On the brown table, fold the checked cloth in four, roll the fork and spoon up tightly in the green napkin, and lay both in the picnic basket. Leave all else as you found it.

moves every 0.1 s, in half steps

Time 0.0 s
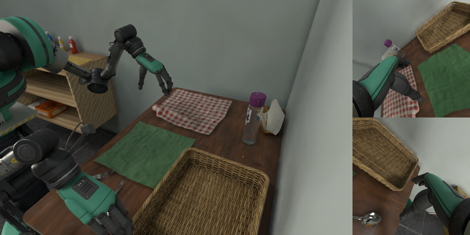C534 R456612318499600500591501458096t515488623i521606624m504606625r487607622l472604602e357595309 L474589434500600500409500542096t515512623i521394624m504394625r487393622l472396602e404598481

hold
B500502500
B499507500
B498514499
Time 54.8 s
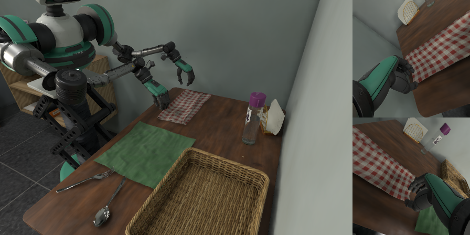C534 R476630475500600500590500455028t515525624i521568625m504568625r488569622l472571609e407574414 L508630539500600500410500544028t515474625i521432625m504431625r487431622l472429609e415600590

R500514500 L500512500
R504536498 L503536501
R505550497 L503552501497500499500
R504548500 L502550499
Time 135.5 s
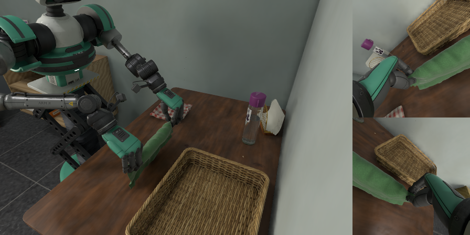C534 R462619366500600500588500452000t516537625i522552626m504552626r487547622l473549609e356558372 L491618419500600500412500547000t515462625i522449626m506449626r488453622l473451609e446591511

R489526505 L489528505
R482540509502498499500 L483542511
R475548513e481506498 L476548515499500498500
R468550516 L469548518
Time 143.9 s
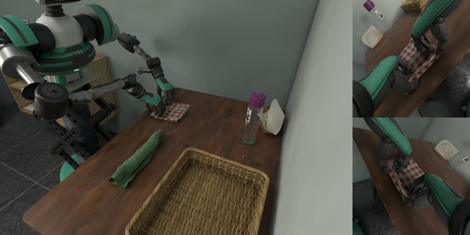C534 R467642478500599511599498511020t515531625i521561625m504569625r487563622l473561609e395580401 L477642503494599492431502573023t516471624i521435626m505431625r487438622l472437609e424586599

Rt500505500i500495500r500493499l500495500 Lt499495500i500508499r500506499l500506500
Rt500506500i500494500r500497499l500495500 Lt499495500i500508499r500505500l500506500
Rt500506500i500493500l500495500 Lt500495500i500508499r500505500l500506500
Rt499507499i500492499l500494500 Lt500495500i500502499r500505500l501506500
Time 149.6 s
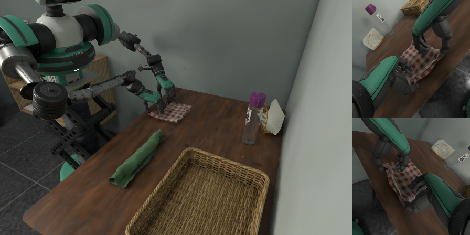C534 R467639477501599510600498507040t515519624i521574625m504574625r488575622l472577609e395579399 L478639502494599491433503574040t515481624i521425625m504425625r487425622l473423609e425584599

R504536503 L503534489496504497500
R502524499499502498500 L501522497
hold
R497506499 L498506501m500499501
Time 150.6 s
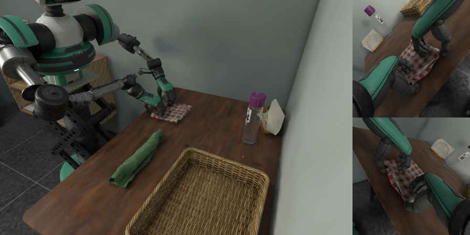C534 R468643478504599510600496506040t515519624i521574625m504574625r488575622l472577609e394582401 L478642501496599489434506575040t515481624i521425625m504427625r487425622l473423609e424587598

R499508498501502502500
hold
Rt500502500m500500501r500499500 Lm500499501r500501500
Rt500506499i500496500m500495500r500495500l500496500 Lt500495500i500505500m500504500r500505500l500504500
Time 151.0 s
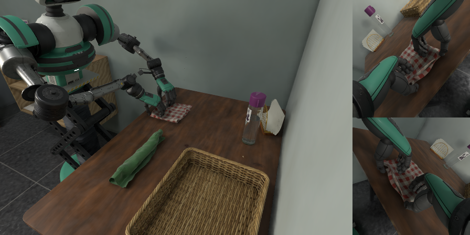C534 R468643478504599510600495505039t515520625i521574625m504574625r488575622l472577609e394583401 L478642501496599489434506575040t515481624i521425625m504427625r487425622l473423609e424587598

Lr500505500
Rt500505500i500496500m500495500r500495500l500496500 Li500505500m500504500r500505500l500504500
Rt500503500i500496500m500496500r500495500l500495500 Lt500496500i500505500m500504501r500505500l500504500
Rt500503500i500496500m500496500r500495500 Lt500496500i500505500r500505500l500504500
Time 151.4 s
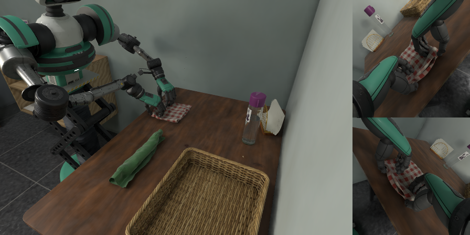C534 R468643478504599510600495505029t515525624i521569625m504568624r488568622l473572609e394583401 L478642501496599489434506575030t515477624i521432625m504432625r487431622l472428609e424587598

Rt500504500i500496500m500496501r500495500l500495500 Lt500496500i500505500m500504501r500505500l500505500
Rt500504500i500496500r500495500l500495500 Lt500496500i500505500m500504501r500505500l500505500
Rt500504500i500496500m500497501r500495500l500495500 Lt500495500i500505500m500504501r500505500l500505500
Rt500505500i500496500m500502501r500494500l500494500 Lt500495500i500506500m500504501r500506500l500506500
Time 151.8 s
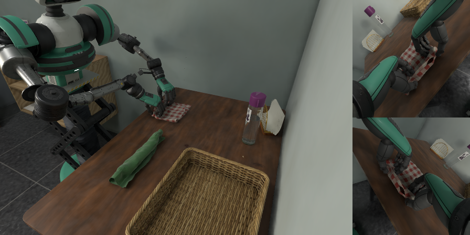C534 R468643478504599510600495505021t516528625i521564625m504565625r488562622l472565609e394583401 L478642500496599489434506575020t516472625i521438626m504436625r487437622l472435610e424587598

Ri500496500r500494500l500494500 Lt499495500i500506500m500498501r500506500l500506500
Rt499505500i500495500r500494499l500494500 Lt499495500i500506500r500506500l500506500
Rt499506500i500495500r500493499l500494500 Lt499495500i500507500r500506500l500506500
Rt499506500i500494500r500498499l500494500 Lt500494500i500508499r500507499l500506500
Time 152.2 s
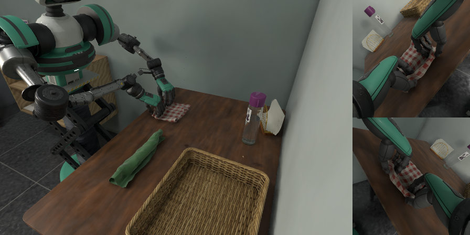C534 R468643478504599510600495505016t516532625i521561626m504565625r487559623l472558610e394583401 L478642500496599489434506575013t515467625i521442627m504437625r487444622l472443610e424587598

Rt499507499i500493499l500494500 Lt500493499i500508498r500507499l500506500
Rt499508499i500492499l500494500 Lt499493499i500504498r500507499l501506500
Rt500511497i500492498m500499500r500497499l500502500 Lt499493499r501506500
Rt501525490i499485494m500494498r501496498l500505499 Lt499496499i499505498m500499500r501502500
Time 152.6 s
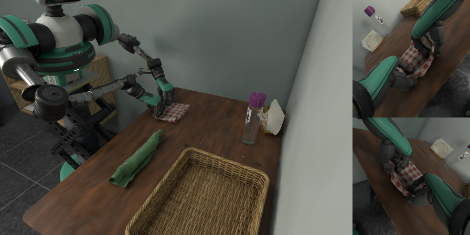C534 R468643478504599510600495505010t516537625i522558627m504565625r487559622l472552610e394583401 L478642500496599489434506575008t516463625i522444626m504437625r487451622l473450610e424587598

Rt503536481i498478490m500490497r501494498l500504500 Lt501484494i498513496m500503499r500497500l500496499
Rt504536480i498477489 Lt503471486i498521492m500507498
Rt503532482i497477490 Lt504463480i498525489m500509497
hold
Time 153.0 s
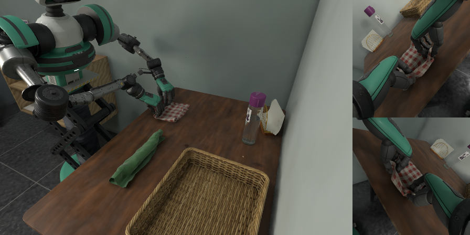C534 R468643478504599511600495505000t516543623i522558626m504559623r488556621l472556610e394583401 L478642500496599489434506575001t514459624i518444627m504441623r487448622l473447609e424587598

Rt504532482r500497499 Li501526488m500505498
Rm501495498 Lr500501500l500501500
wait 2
Li497526488
hold
R501496497 L501496502
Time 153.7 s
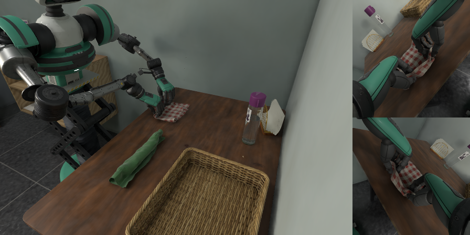C534 R468643478504599511600495505000t517544623i522558626m505559623r488555621l472556610e394583401 L478642501496599489434506575000t517458624i522444627m504442623r487449622l472447609e424587598

R503476496 L503476501
R509454495i497476489r500497499 L510456497
R514442493e513468491 L514442493
R521440489e514464493 L521438489
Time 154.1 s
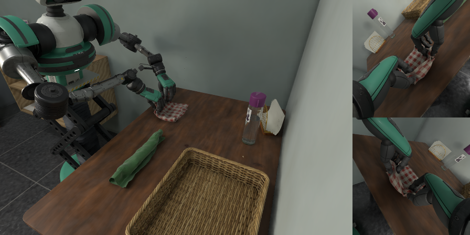C534 R470635477503599510600496505000t516544623i521558626m505559623r488553620l472556610e396579400 L480635500495599489434505575000t517458623i522444627m504441624r487449622l472447609e427585598

R527442486r500498500e513466495 L525440487
R522458491 L520458492
R509482495 L510482497
Rr501498499
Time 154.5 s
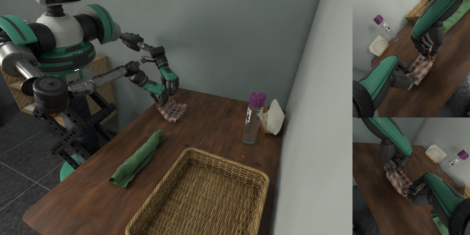C534 R474626475503599510600496505000t516544623i521558626m505559623r488552621l472556610e397574399 L484626498495599490434505575000t517458623i522444627m504441624r487449622l472447609e431584596

Rr501497499
Rr500498499
R500500500 L500500500
R500498500 L500498500
R505482497 L507482496500502500500
R514462493497502499500 L516462492502504499500
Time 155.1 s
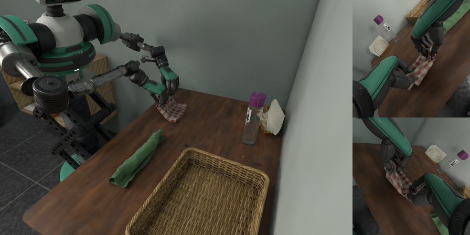C534 R474626475503599510600496505000t516544623i521558626m505559623r488551620l472556610e398574399 L484626498495599490434505575000t517458623i522444627m504441624r487449622l472447609e431584596

R527438482496504497500 L529440483500504496500
R537424472495504496500 L537424472499504494500
R546416458495502491500e507456487 L544418459498504492500
R550418448495500489500e503454483 L550418449497502490500
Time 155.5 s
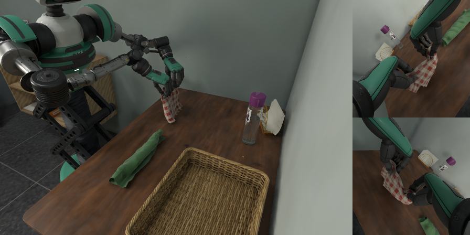C534 R481611470507599507600493503000t516544623i521558626m505559623r488551620l472556610e400567398 L492610492499599489437508577000t517458623i522444627m504441624r487449622l472447609e439584589

R550424436494500488500e497460481 L552422440496500488500
R551428429494502488500e492466480 L552428431493500486500
R547438420493502486500e485472476 L549438421493502486500
R544448410492502484500e479478472 L546448414492502484500
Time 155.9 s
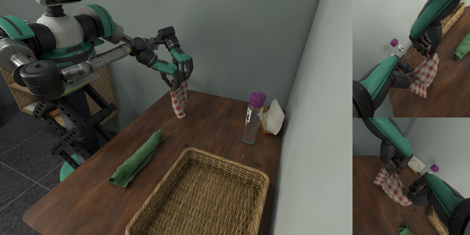C534 R492596455516599503599484502000t516544623i521558626m505560623r488551620l472556610e399559394 L503596478507599485439516577000t517458623i522444627m504441624r487449622l472447609e451587573

R537462402492502484500e472486472 L540458403492502484500
R535470397494502483500e469490471 L537470398492502484500
R533474393494504483500 L536474394491502482500
R531480394492504484500 L534478395491502482500
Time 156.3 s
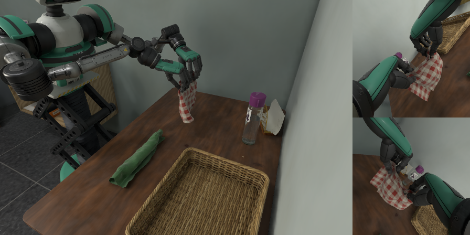C534 R501589434527596497596473502000t516545623i521558626m505560624r488551620l472556610e393557388 L511588456518596480443526577000t517457623i522444627m504441624r487449622l472447609e458586554

R532478396492504484500 L536478394491502482500
R532478396492504484500 L536478394491502482500
R531476394492502484500m500494498 L534478395491502482500
R531478394492502484500 L535478397491502482500
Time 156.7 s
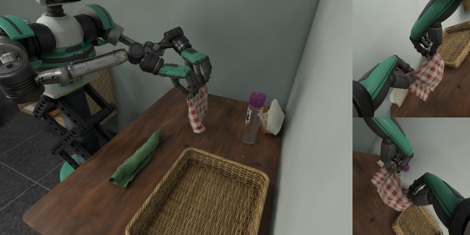C534 R508584412537592491593463502000t516545623i521559626m505560624r488551620l472556610e388556385 L519583434528592475448537577000t517457623i522444627m504441624r487449622l472447609e460582535

R528480409493504486500e492492493 L529482408491502487500
R522484428495504489500i499475489 L525486426492502488500
R512488458496502493500 L517494458
R505496484 L506498486497500495500
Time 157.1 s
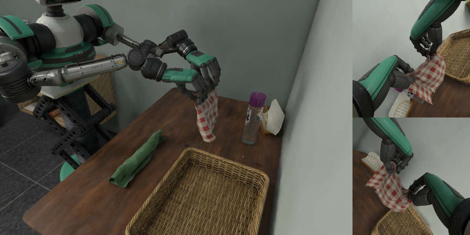C534 R513580396544589487590456502000t516545623i520559626m505560624r488551620l472556610e387555384 L524580418535589470452544576000t517457623i522444627m504441624r487449622l472447609e460577522

hold
R499500503
hold
B502496500
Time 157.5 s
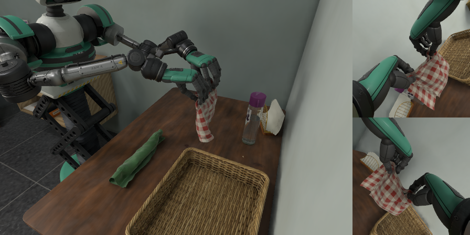C534 R513580396545588487589455502000t516545623i520559627m505560624r488551620l472556610e387555384 L524580418536588470452545576000t517457623i522444627m504441624r487449622l472447609e460578522

B506487499
L501500497 B512475498
B518464496
B523455495
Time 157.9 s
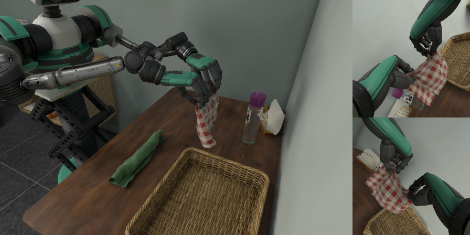C534 R512580389545588486589455502000t516545623i520559627m505560624r488551620l472556610e386555374 L524580411536588469453546575000t517457623i522444627m504441624r487449622l472447609e460578511

B526447494
B528443495
B529441495
B529442494
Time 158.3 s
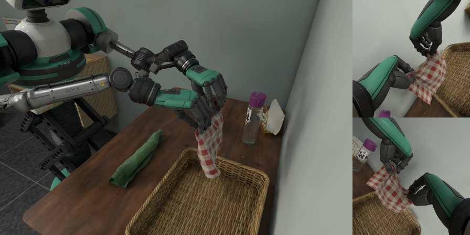C534 R510580357544589486589455500000t516545623i520559627m505560624r488551620l472556610e384555348 L522580379535588469454545576000t517457623i522444627m504441624r487449622l472447609e460578484

B527444494
B524450495
B520458496
B515468497
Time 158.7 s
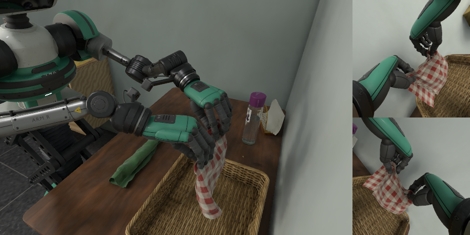C534 R507581330544589486589455498000t516545623i520559627m505560624r488551620l472556610e381555324 L519580352535588469455545577000t517457623i522444627m504441624r487449622l472447609e459578459

B510480498
B505492499
hold
hold
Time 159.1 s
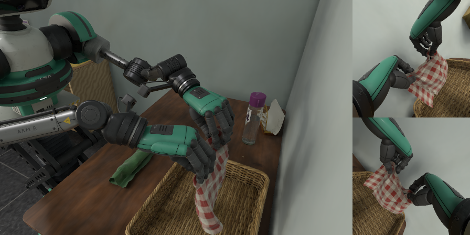C534 R507581324544589485589455498000t516545623i520559627m505560624r488551620l472556610e380555318 L519580346535588468455545577000t517457623i522444627m504441624r487449622l472447609e459578452

hold
hold
hold
hold
